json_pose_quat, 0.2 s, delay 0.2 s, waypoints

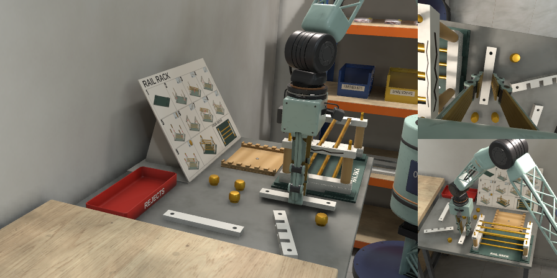R 795 -93 836, -1 0 -100, 93 36 -1, 27. Base. Camera 1700 452 1316, -69 -65 -32, -69 72 3
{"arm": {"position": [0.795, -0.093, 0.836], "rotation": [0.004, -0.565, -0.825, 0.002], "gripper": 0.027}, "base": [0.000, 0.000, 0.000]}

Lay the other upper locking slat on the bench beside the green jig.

{"arm": {"position": [0.795, -0.093, 0.827], "rotation": [-0.001, -0.564, -0.826, 0.000], "gripper": 0.015}}
